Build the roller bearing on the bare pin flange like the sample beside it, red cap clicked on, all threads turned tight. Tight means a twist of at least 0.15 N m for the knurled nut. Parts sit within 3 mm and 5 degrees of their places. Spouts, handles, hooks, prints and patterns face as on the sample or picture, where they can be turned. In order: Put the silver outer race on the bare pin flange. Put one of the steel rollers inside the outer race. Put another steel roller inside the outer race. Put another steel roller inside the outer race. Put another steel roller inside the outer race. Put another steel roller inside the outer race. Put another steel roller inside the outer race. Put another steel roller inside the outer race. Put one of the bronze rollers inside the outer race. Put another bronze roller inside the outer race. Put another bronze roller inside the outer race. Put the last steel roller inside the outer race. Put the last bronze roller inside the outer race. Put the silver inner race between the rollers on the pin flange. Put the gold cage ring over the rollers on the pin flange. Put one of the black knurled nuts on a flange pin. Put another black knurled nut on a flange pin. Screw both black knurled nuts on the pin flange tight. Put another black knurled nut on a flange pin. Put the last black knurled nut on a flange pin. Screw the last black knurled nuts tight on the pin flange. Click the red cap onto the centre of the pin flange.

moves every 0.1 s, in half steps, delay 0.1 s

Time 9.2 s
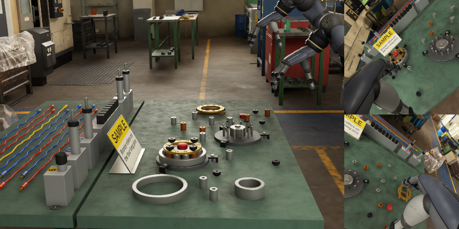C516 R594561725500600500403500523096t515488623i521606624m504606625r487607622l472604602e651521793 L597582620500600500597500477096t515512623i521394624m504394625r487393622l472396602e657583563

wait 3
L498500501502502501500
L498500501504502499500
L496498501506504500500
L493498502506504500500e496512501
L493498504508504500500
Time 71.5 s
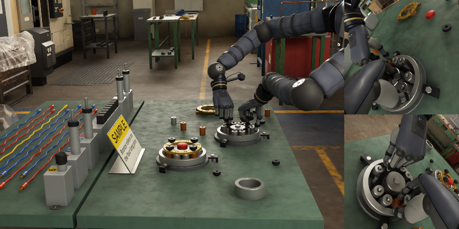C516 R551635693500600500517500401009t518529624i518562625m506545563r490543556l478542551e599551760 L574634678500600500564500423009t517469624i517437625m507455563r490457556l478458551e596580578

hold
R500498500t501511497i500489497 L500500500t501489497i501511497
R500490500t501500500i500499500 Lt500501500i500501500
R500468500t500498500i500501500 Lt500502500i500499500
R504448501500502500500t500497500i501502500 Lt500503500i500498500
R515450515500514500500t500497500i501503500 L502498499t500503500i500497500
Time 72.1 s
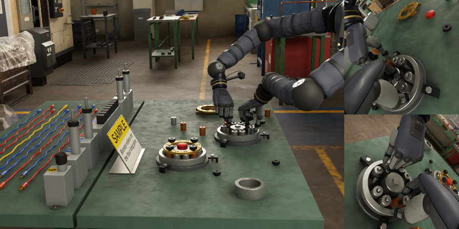C516 R551630693500600500517501401012t518527624i517564626m506545563r490543556l478542551e600548762 L574634678500600500564500423012t517471625i516435626m507455563r490457556l478458551e596580578

R528462533500528500500t499493500i500509500m500499503r500499502l500499501 L502490501t499508500i500492500m500501503r500501502l500501501
R546476557500534500500t498492500i498510500m500499507r500498506l501497503e565468564 L502468501t499510500i500490500m500501507r500503503l500500503
R560488573498534499500m500498507l500499504e582468569 L495450503t499508500i499493500m500502507r500502506l500501503
R565494579498534499500i498504500m500499507r500498504l500499503e597482567 L467450514t499504500m500501507r500501504l501502506
R565498579500534500500t499499500m500500505r500500505l500501504e602488558 L439460526r500500503
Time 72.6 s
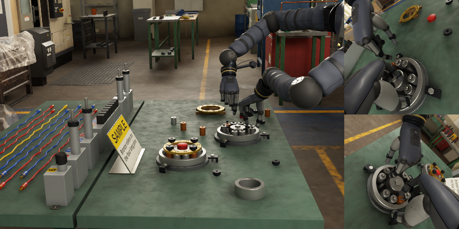C516 R563622707499600500490500401024t516519624i516574626m506543569r490541561l478540554e619541779 L573627678500600500564500423026t516481625i516425626m507457570r490460560l478459554e593575579

R565500579501534498500l501499504 L415476536500498500500m499500503r500500502l500500503
R565500579501534498500m500501502l501499504 L401490541r500500502l500500502
R565500579500534500500t499500500r500500502 L399496540r500500502
R565500579500534500500 L399502540m500499501r500500502e484474570
R567500579500534500500 L401512541501498502500r500500502
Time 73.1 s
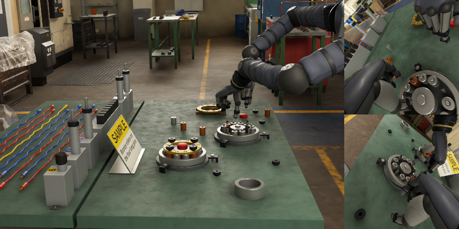C516 R581622729500600500458500409026t515518624i516575626m506544574r490540566l479539559e651537790 L548622688501600500565499424026t515482625i515425626m506457573r490460564l478460559e588568595

R565502579501534498500 L406526538r500500502l501501501
R564506576501534498500e609486498 L425548529499498502500
R564512576500534500500e603490490 L449560519
R560526573500534500500e585492487 L474542509
R553540563500534500500
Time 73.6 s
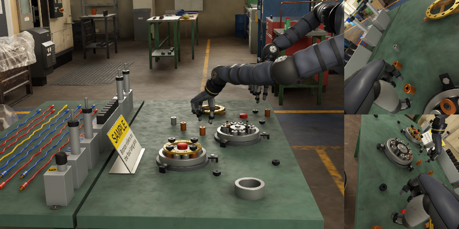C516 R599624750500600500430500428026t515518624i516575626m506544574r490540566l479539559e679534788 L528633696501600500566499424027t515482625i515425626m506456574r490460566l479461560e590568616

R534546541501534498500 L499504498
R515542519501532498500
R503524505502520501500
R500508500
hold
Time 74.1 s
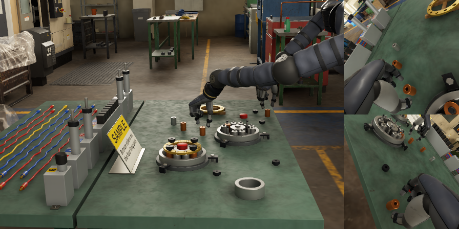C516 R605634758500600500414500448026t515518624i516575626m506544574r490540566l479539559e680531788 L527634696500600500566500425027t515482625i515425626m506456574r490460566l479461560e591568616

hold
hold
hold
hold
L499500502
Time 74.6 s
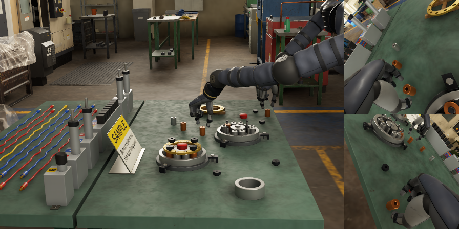C516 R605634758500600501414500448026t515518624i516575626m506544574r490540566l479539559e680531788 L528634696500600500566500425027t515482625i515425626m506456574r490460566l479461560e591568616

hold
hold
hold
R501510498t500505500i499494499 L500510500t500494500i500507500
R501520498 L498520501
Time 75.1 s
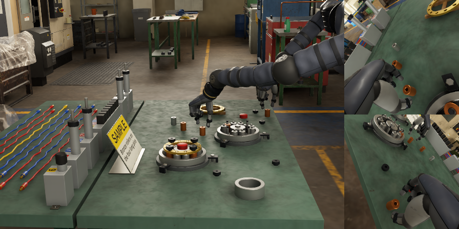C516 R605634758500600501414500448025t515519624i515574626m506544574r490540566l479539559e679532788 L528634697500600500566500425025t515481625i515426626m506456574r490460566l479461560e591569617

R501522498i500494500 L498522501i500507500
R500518500t500504500i500496500 L500520500t500495500i500507500
R502512501i500496500 Lt500495500i500507500
Rt500504500i500495500 L500504500t499495500i500507500
R501500498t500504500 L500500500t499495500i500508500
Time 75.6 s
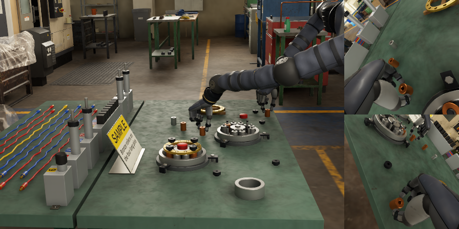C516 R605639758500600500414500448015t515525624i515567625m506544574r490540566l479539559e676533789 L527639697500600500566500425012t516473625i516436626m506456574r490460566l479461560e592570619

Rt500504500i500496500 Lt500498499i500504499
R500500500t500504500i500495500 Lt501490497i502511496m500500499r500500499l500499499
Rt500501500i500498500 Lt502481494i503518493m500500497r500500497l500500497
Rt500509498i501491497m500500499r500500498l500500499 Lt503475492i504523491l501500497
Rt501517495i503483494m500500497r500500497l501500497 Li504522491m500500497r500500497l501500497
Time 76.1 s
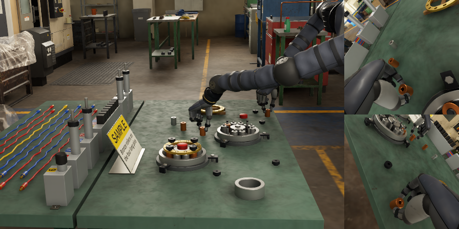C516 R605639758500600501414500448011t515528625i515564626m506544574r490540566l479539559e676533789 L527639697500600500566500425010t515472624i516439626m506456573r490460564l479461558e592570619

Rt502522492i504478491 Li504522491m500500497r500500497l501499497
R500498500m500500497r500500497l501501497 L500498500m500500497
R500488500t503522493i504478492m500500497r500500497l501500498 L500488500t504477492i500523490m500500497r500500497l500500498
R501472498m500500497l500500498 L501474498t505477492m500500497r500499497l500500498
R501444498m500500497r500500497l500500498 L503448497500510500500
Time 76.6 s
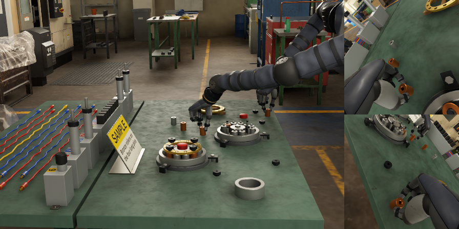C516 R605636758500600501414500448009t515529624i518562625m506544569r490540561l479539555e678532789 L527636697500600500566500425008t514471624i519440626m506456568r490460559l479460554e592569618

R501424498 L508426494502520501500t506477492m500500497r500499498l500499498e471464463
R502448499t503522492m500500497r500501497l500501498 L528418483502524499500e467456434
R501482498 L555424468501524498500t506477492m500500497r499499498e473468411
L575446455499524498500e489494401
Rt504522492m500500497r500501498l500501499 L585468449498524499500m500499498l500499499e501508402
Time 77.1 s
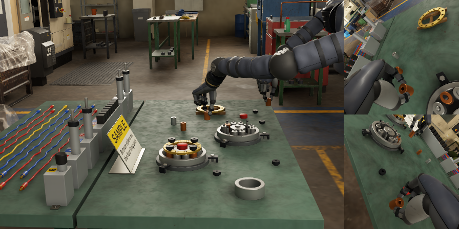C516 R605625758500600501414500448008t514530624i518562626m506544565r490541558l479540553e685529787 L536618692499600500550501414009t516471624i519439626m506456564r490458557l479459552e585562598

L592486445501524498500e508510407
R502498499 L597496444501524498500r500499499e512508412
Rt505521493m500501499r500501499l500501499 L597508442501524498500e517510419
L592516447499524498500
L572526458499524498500
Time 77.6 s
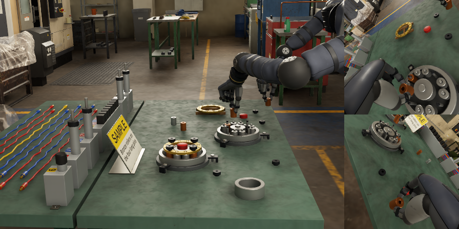C516 R605626758500600501414500448008t515530624i518562626m506545563r490542556l478542551e685529787 L561616677499600500530501404009t517471624i519439626m506455563r490458556l478458551e589565575

L549532472501522498500
L525522486501514498500
L507508496
Rt505522493i501478491r499501499
Lt505476492r500499500
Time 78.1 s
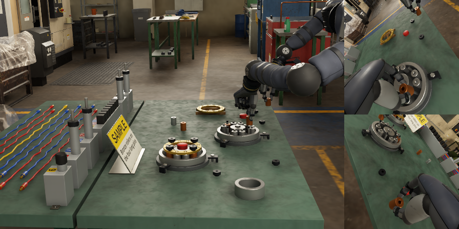C516 R605626758500600501414500448009t516530624i518562626m506545562r490542556l478542551e685529787 L570621672500600500517500401009t517471624i519439626m506455563r490457556l478458551e591567571

hold
L497498503
L495500505
L497502503
Rt500522492i504479492 L500508500
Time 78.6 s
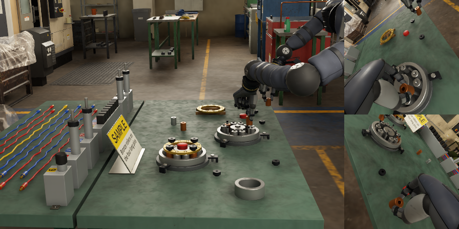C516 R605626758500600501414500448009t519530624i515562625m506545562r489543556l478542551e685529787 L569621673500600500517500401009t519471624i519440626m506455563r490457556l478458551e591567572

L502514499
L502522499
L502540499
L500552500
L502542501
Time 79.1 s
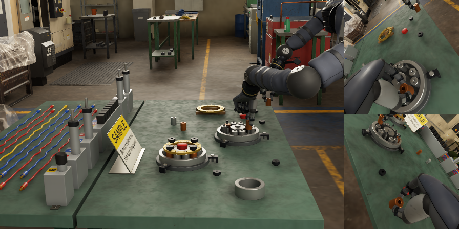C516 R605626758500600501414500448009t518530624i517563626m506545562r489543556l478542551e685529787 L570629673500600500517500401009t519471624i519440626m506455563r490457556l478458551e593571573

L502526501
L502512501
L502504501
hold
hold
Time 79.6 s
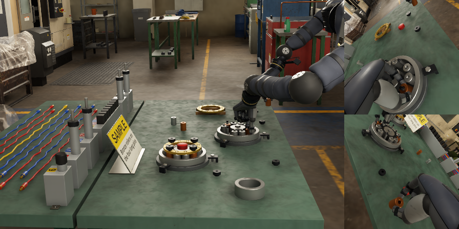C516 R605626758500600501414500448009t518530624i517563626m506545562r489543556l478542551e685529787 L570634673500600500517500401009t519472624i518440626m506455563r490457556l478458551e594573573

R490476478500488500500 L502498501t501482494i500518493
R478454454500478500500t500521492i502478491 L502490501t500494498i499506498
R464462429500476500500e466514511 L500468500t500501500i501499500
R455480410500476500500 L498446493500498500500t500502500i502498500
R449490402500474500500 L497442468500486500500t500503500i501497500
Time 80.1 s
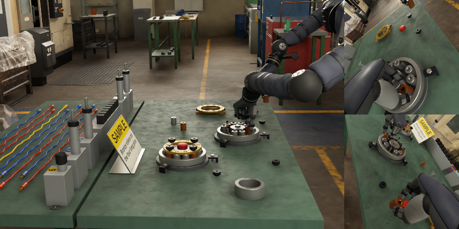C516 R596618741500600501427500432009t517530624i515562625m506545562r489543556l478542551e677531789 L570626672500600500519500402012t519473624i518438626m506455563r490457556l478458551e593571572

R451498403498474499500 L493448436500472500500t500504500i500496500e512472435
R451498401498476499500 L492468410500466500500t498504500i499492500m500501505r500502503l500501501
R452498399500476500500 L492484396500466500500t497501500i498494500m500502507r500501503l501502505
R451498401499476502500 L494496390500466500500m500501508r500502507l500501504
R451500403499476502500 L491500391500466500500t498499500m500500506r500501504l500501503
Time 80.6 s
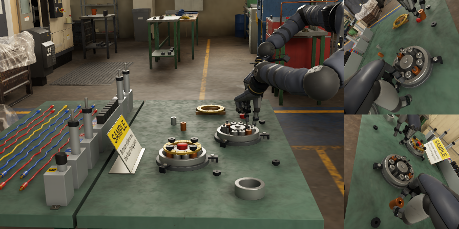C516 R584618716500600500443500418009t517530624i515562625m506545562r489543556l478542551e647538789 L568620648499600501546501411018t516477624i516430626m506457569r490458560l478460555e602566550

R450502405500474500500 L490500397499466498500i499500500m500500505l500500502
R452504405500474500500e387520460 L493502407499470498500t499500500m500500502r500500502
R459510418499476502500e404518456 L496502443500482500500m500500502l501500502
R468516437499478502500e425516458 L501500482500494500500r500500502
R485514467500486500500e456508473 Lr500500502l500500502
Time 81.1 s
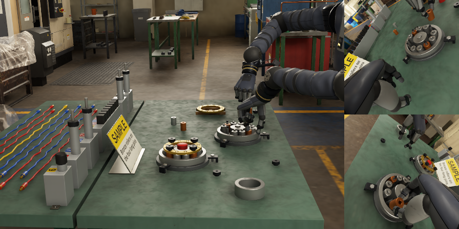C516 R572621692500600501464501407009t517530624i515562625m506545562r489543556l478542551e618544778 L566620629500600501564501423018t515476624i515430626m506457574r490459564l479460557e613564537

R496504493 Ll500500502
Lr500500502
Rt500522493 Lr500501501
L500500500
hold
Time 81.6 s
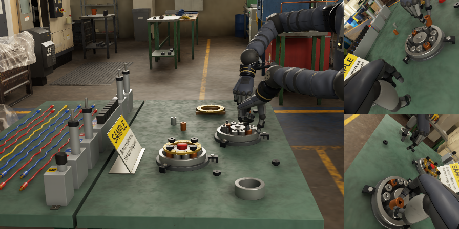C516 R572621691500600501466500406009t515529624i515562625m506545562r489543556l478542551e617544777 L566620629500600500564500423018t515476624i515430626m506457574r490460566l478460559e613564537

R498502499
R498504499 L500500500
R500510500
R502516501
R500530500
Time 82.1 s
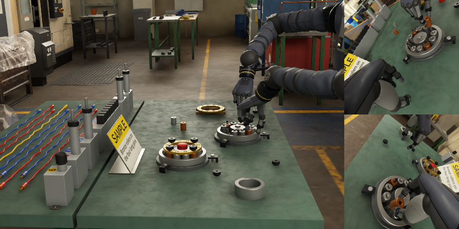C516 R571625691500600501465501406009t514529624i515562625m506545562r489543556l478542551e616545777 L566620629500600500564500423018t515476624i515430626m506457574r490460566l478460559e613564537

R500550500
R502552501
R500536500
R500520500
hold
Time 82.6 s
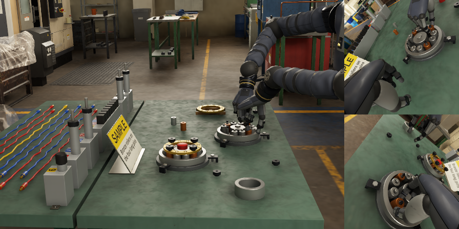C516 R572634691500600500466500406009t514529624i515562625m506545562r489543556l478542551e614550775 L566620629500600500564500423018t515476624i515430626m506457574r490460566l478460559e613564537

hold
hold
R500498500t502512497i502489497
R500492500t499500500i500499500
R500470500t500499500i500501500
R496448501500502500500t500497500i500502500
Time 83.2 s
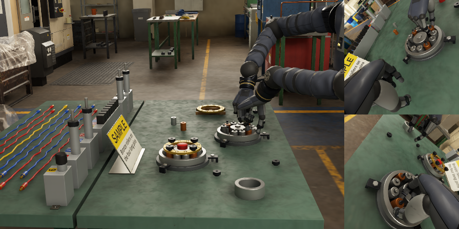C516 R571630691500600500465500406012t514527625i515564626m506545562r489543556l478542551e615549775 L566620629500600500564500423018t515476624i515430626m506457574r490460566l478460559e613564537

R482448512500514500500t500497500i500503500
R464460523500528500500t500492500i499509500m500499503r500498502l500499502
R440476537500534500500t501492500i500511500m500499504r500499504l500499503e505486505
R418488547500534500500m500498508r501497505l501498506e494488498
R410496553500534500500m500499507r500499506l501499503e491494495
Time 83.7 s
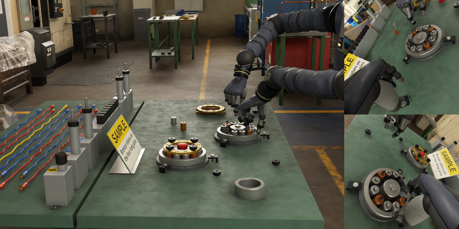C516 R559622699500600501444501417024t515519624i515574626m506544567r490541559l478541554e617545777 L566620629500600500564500423018t515476624i515430626m506457574r490460566l478460559e613564537

R410498553500534500500m500500506e488500492
R412500554500534500500m500501504r500500504l500500502e484502489
R412500554499536502500e479500486
R412500554501536502500r500500502
R412500552502534501500m500500501r500500502l500500502
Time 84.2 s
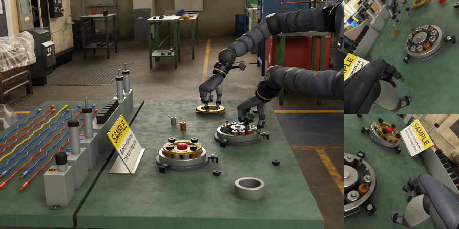C516 R531622715500600500418500443026t515518624i515575626m506544574r490540565l478540558e612545774 L566620629500600500564500423018t515476624i515430626m506457574r490460566l478460559e613564537

R412498554500534500500r500500501
R412500554499534502500l501500501
R412504554501534502500l501499501
R414512553502534501500
R417528549502534501500e453518445
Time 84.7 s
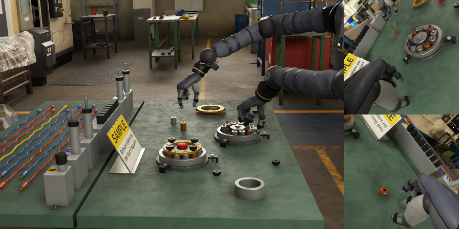C516 R509623729501600500405500469026t515518624i515575626m506544574r490540566l479539559e602548765 L566620629500600500564500423018t515476624i515430626m506457574r490460566l478460559e613564537

R427544544502536501500
R453548528502536501500
R478542512501532502500
R495524505501518502500
R502508501
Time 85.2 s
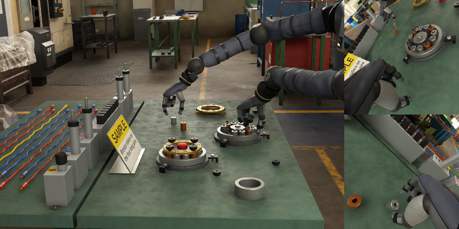C516 R498634736500600500400500498026t515518624i515575626m506544574r490540566l479539560e594554753 L566620629500600500564500423018t515476624i515430626m506457574r490460566l478460559e613564537

hold
hold
R499512498t500504500i500496500
R499522498t500505500i500495500
R501522498t500505500i500495500
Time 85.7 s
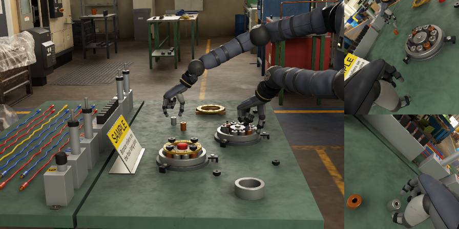C516 R498636735500600500400500497022t515521624i515573626m506544574r490540566l479539560e594555752 L566620629500600500564500423018t515476624i515430626m506457574r490460566l478460559e613564537

R499516502t500504500i500495500
R500512500t500504500i500495500
Rt500504500i500495500
R500500500t500504500i500494500
Rt500504500i500494500
